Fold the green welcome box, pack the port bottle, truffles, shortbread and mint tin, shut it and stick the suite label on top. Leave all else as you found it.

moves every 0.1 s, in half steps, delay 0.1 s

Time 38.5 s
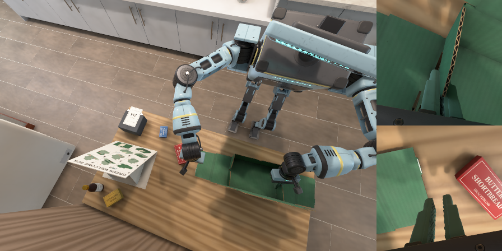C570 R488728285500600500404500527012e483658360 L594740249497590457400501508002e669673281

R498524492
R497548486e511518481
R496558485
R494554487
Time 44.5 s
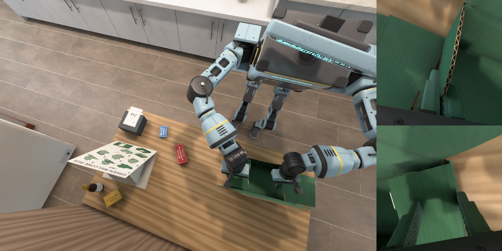C570 R537721262513596476405519523049e499658343 L594740249499590457400502507002e669673281

R498580492493504517500
R498592489494502506500
R496506492501500498500 L496506492501500498500
hold
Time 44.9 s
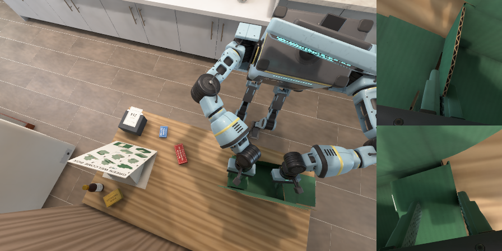C570 R538722262490595470404498527051e504653341 L595740249498590457400502507002e669673281

hold
hold
hold
L499508502499500502500
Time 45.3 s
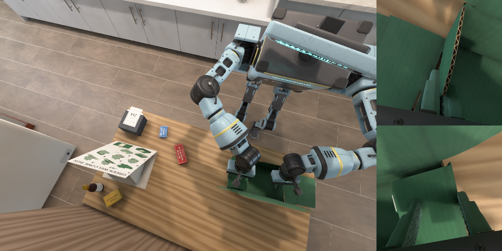C570 R538721261492596472404500527050e504653341 L594740248500590457400503507002e668672281

R497512501503500499500
R499512502508500506500
R497512501512502508500
R493512503509502504500
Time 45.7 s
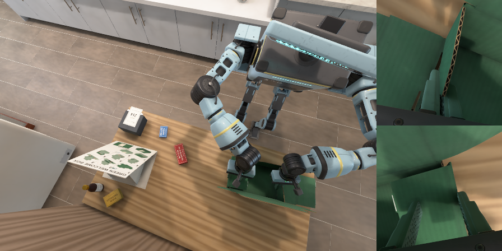C570 R538721261491596473404498526050e505653340 L594740248499590457400503507002e669672281

R485510504504500501512
R482510505504500498500
R485510504503500492518
R490508501502498482500
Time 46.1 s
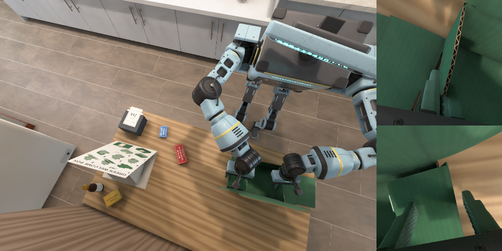C570 R536722261489597477404495526062e505653339 L594740248499590457400503507002e669672281

R497512498502494472500
R497514498501494469500
R499514497502494468500
R502512497504496469500
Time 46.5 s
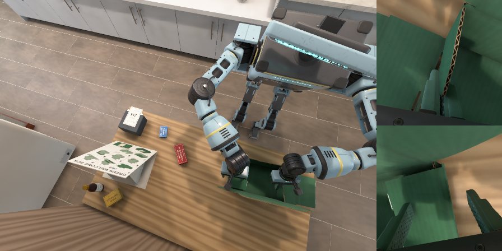C570 R535724261508597479404513523074e500659342 L594740248499590457400502507002e669672281

R505512496506496470497
R505512496507496468500
R505510496504498472500
R501506498501500484500
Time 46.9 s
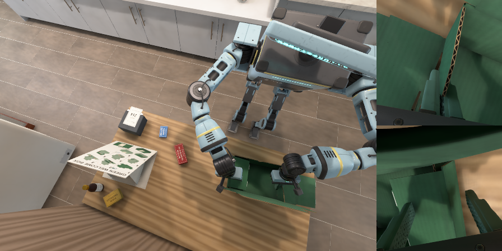C570 R536727261532593483409536521071e497667344 L594740248499590457400502507002e669672281

R499502497501500496500
hold
hold
hold
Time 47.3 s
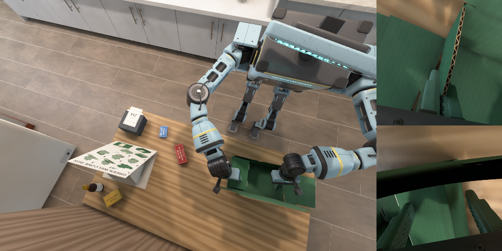C570 R536727261539590484412542521071e496670344 L594740248499590457400503507002e669672281

hold
R499494502501500488493
R499488502500500478485
R503490499499498480500
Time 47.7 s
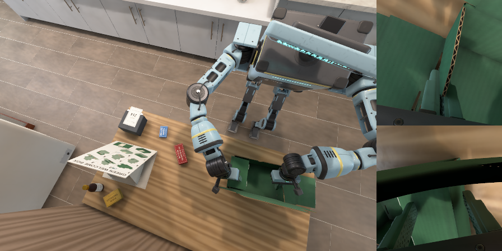C570 R536726261545588484414547521057e496670344 L594740248499590457400502507002e669672281

R509492497499498487496
R512496496499500502500
R509500497498502513500e506476494
R506502499499500512500
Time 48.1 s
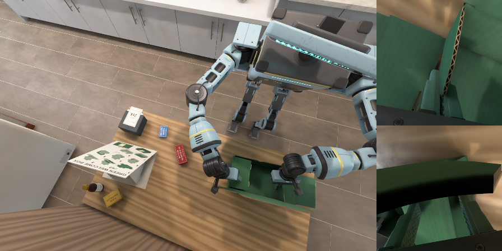C570 R538725260548586483416551520053e495672345 L594740248499590457400502507002e669672281

hold
hold
R500506500500502514497
R500510500497502529495
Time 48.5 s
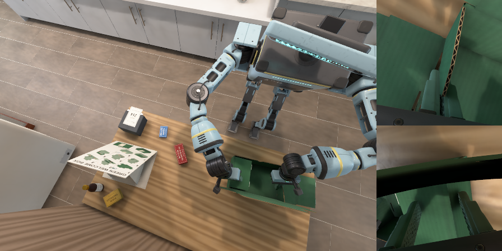C570 R538725260544588483414547520052e496670344 L594740248499590457400503507002e669672281

R501510498495502533500
R501512498495504533500
R501514498492506533500
R501516496492506533500
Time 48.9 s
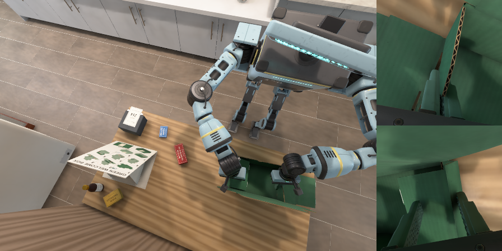C570 R538727260520596479406525522047e499663343 L594740248499590457400503507002e669672281

R501516496492506533500
R501518496491506532500
R499526494491504521500
R499536494492502512503
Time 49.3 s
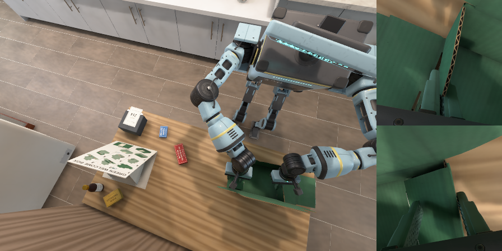C570 R538729259496596472403504525048e503658340 L594740248499590457400503507002e668672281

R498542496493500507500
R498538496494500506489
R493522500
R487506501499502502475
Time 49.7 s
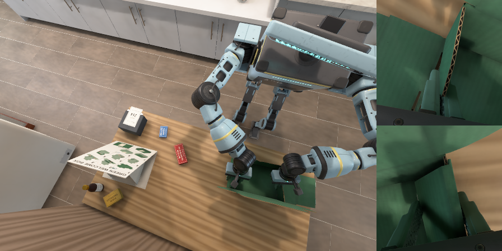C570 R537737259491594468403499526043e505660339 L594740248499590457400503507002e669672281

R489500502
R492500502500500500490
R486498503500500500490
R483498503501500503490e495488504
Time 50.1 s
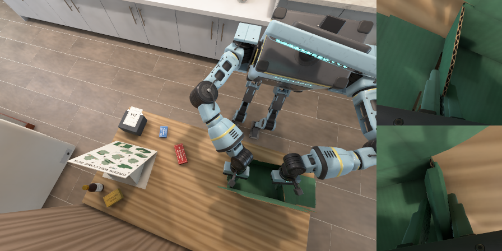C570 R535736259492594467403501526025e503660340 L594740248500590457400503506002e669672281

R486500500501500506490
R491500499501500506490
R496502499501500503500
R496502499501500503492
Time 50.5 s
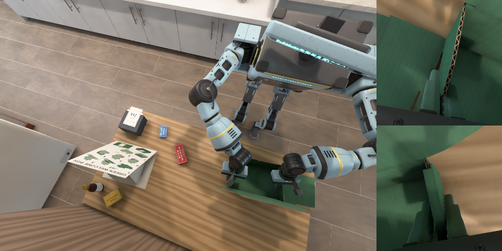C570 R534736260492594467403501526016e502659341 L594740248499591458400502507002e668672281

hold
hold
R501502498
hold
hold
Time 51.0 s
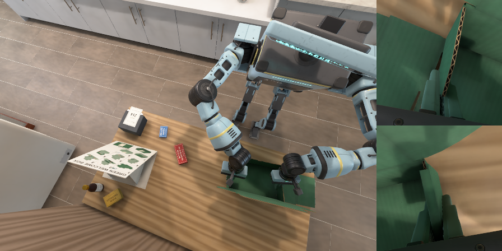C570 R533736260491594467403500525010e502659341 L594740248499591458400502507002e669672281

R501518498
R501532498
R500542500
R502546501
R502540501
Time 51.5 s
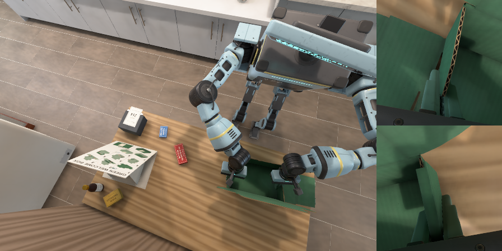C570 R533739260491594466403500525009e502660340 L594740248499591458400503507002e668672281

R503540499503500499503
R500544500
R500544500
R498544499
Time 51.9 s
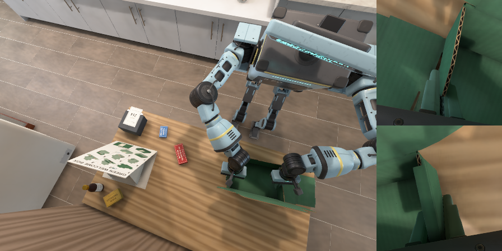C570 R533741260492594468403500525012e502662340 L594740248499591458400503507002e668673281

hold
hold
R498526496 L498508499499500502510
R498512496495502504500 L498502499
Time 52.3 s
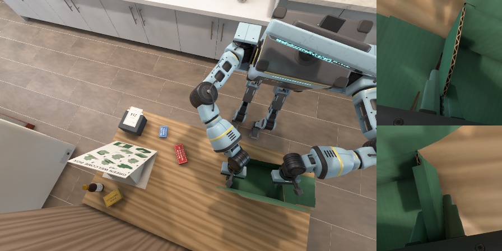C570 R533741260493595469403501525012e502662340 L594740248499591458400503507002e668673281

R499510494 L498466503
R499510494 L496424507
L498400506
L508406503503502499500
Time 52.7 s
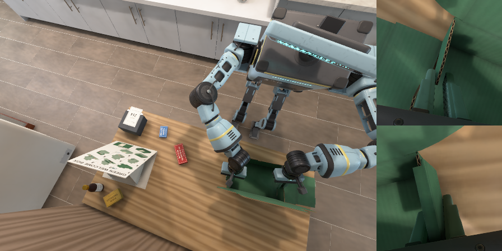C570 R533740260492594468403500526012e502661340 L594729250499590457400502507012e670668281

L534432496514506497500
L559460494525510495500
L573482491531510494500
L576492491532512495500
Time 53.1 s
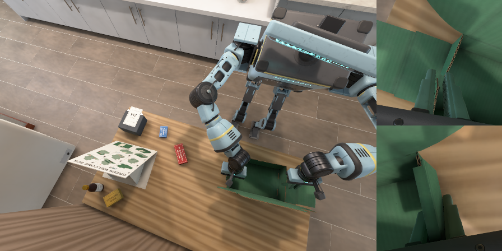C570 R533740260491594468403500526012e502661340 L603716249499595469401503513012e677661282

L576498491533512493500
L578500492533512493500
L583508491528510494500
L589518485522508496500e544508510
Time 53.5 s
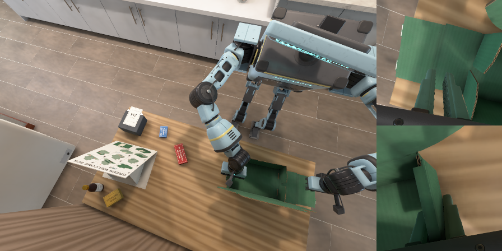C570 R533740260491594468403500526012e502661340 L620715248501600493403503522012e688662283

L590532481515504496500
L587544478
L584552479
L579548478
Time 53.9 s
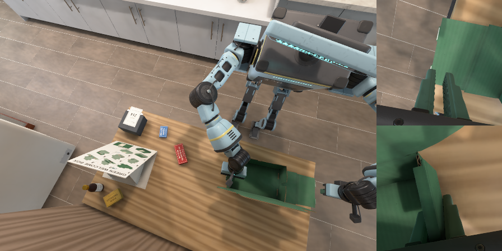C570 R533740260491594468403500526012e502661340 L640722244503600502403503525012e699665286

L548528486
L516510494
hold
L498500499
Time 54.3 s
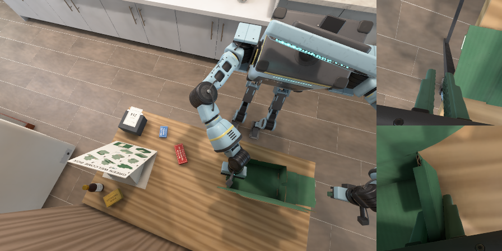C570 R533740260492594468403500526012e502661340 L648727241503600502403503525012e706669289

hold
hold
L497502498
hold
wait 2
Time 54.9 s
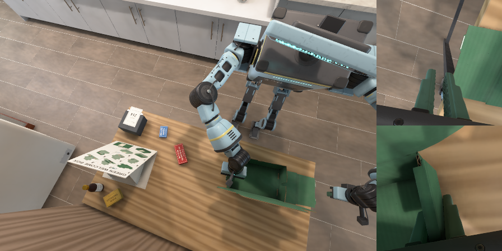C570 R533740260491594468403500526012e502661340 L648727241503600502403503525012e705669289

L496526495499500502500
L494552494498500503500
L493564496498500506500
L492560494498500506500e498522499
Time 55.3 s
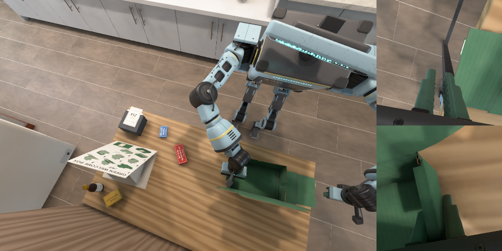C570 R533740260491594468403500526012e502661340 L647735241502600501403501525012e705671289

L493546496e497512501
L494530498
L490514501
L488508504
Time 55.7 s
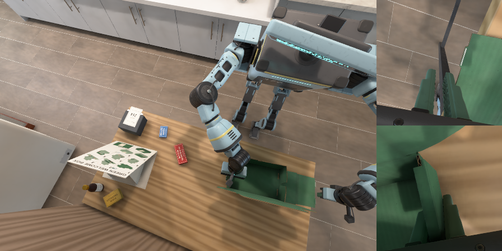C570 R533740260491594468403500526012e502661340 L646743240500600501403500525012e704674288

L486502503
L487500501
L492500502
L493498500
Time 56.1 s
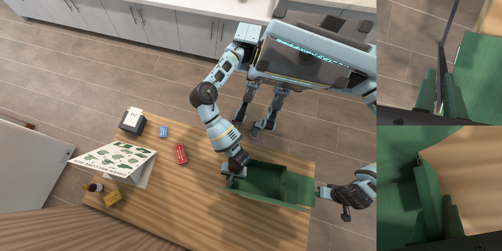C570 R533740260491594468403500526012e502661340 L644744241500600500403500525012e703675288

L493484500
L492466502
L489458502
L487458501
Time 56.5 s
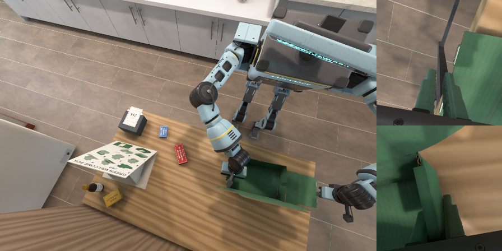C570 R533740260491594468403500526012e502661340 L643739241500600500403500525011e703674288

L484460502
L482460502
L478462504
L475464505
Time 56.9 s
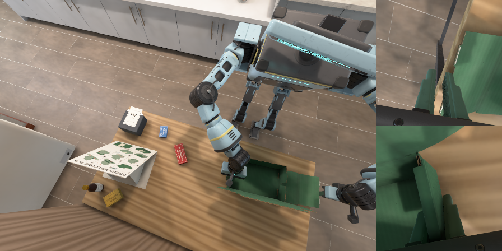C570 R533740260491594468403500526012e502661340 L641731242500600500403500525012e702670287

L472466506
L471474504501500503500
L473500501503500517500
L475528498506500531500
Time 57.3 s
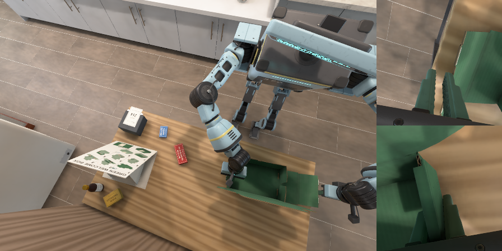C570 R533740260491594468403500526012e502661340 L635724243498600501403498525012e699668286

L478542497509500537500
L479542496509500540500e525534509
L482538498511500538500
L485530497509500537500
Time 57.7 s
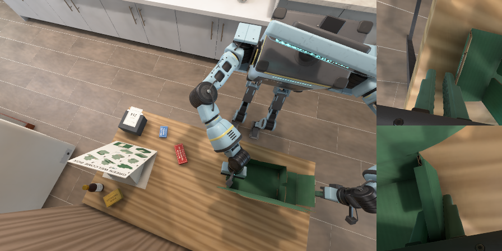C570 R533740260491594468403500526012e502661340 L632731243475597506406474524012e704674288

L485524497507500536500
L482526498508500532500
L475506498505500518500
L467488499
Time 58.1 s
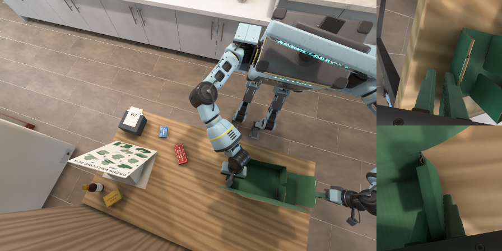C570 R533740260491594468403500526013e502662340 L630734242450586512417448522012e709681291

L463472497
L463460497500500500513
L462460496501500506500
L461470493503498509538
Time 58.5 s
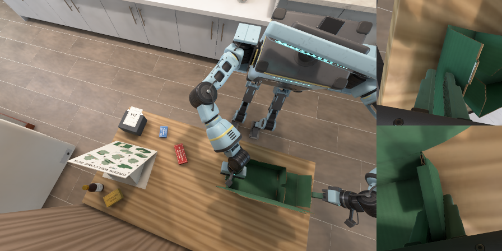C570 R533740260491594468404499527013e502662340 L622727242448584513418446521020e706680289

L453480498503498514500
L448488506503500517533e483502493
L447498511503500514500e483508496
L449502512502500508514e478508493
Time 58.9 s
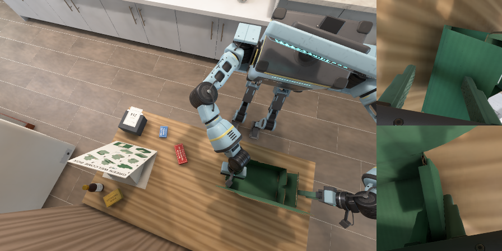C570 R533740260490594468404499527014e502661340 L613723243439578515424438520070e702680288

L452506511
L453502509
L471502504
hold
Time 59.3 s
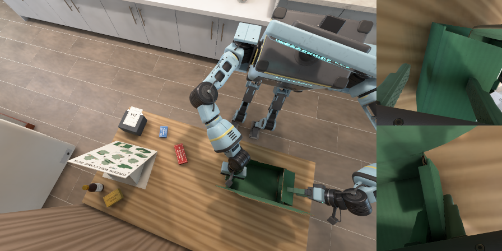C570 R533740260490594468404499527014e503661340 L603723245438576516426436519078e696681286

hold
L484504492502502501500
L467504488501506503493
L461504491500506500500
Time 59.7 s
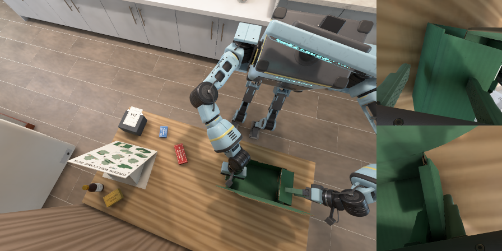C570 R533740260490594468404499527014e503661340 L600724245437576517427435520078e694681285

L462504496498504496488
L467502502496502492500
L473502504493500486493
L483506503488498478500
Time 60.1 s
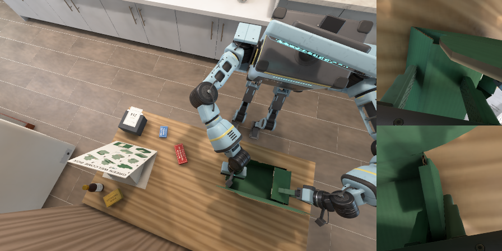C570 R533740260490594468404499527014e503661340 L593724245441579517425438524056e686681283

L492508502482498473496
L497508501480498472500
L497508501481498471500
L497512501480498472500
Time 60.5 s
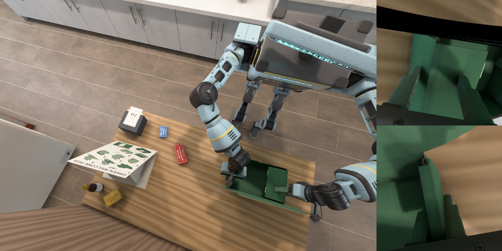C570 R533740260490594468404499527013e503661340 L591725245457590505414457529051e681675282

L498514499479496474497e475466498
L498516499478496476500
L498516496476496474500
L498516496476494474500
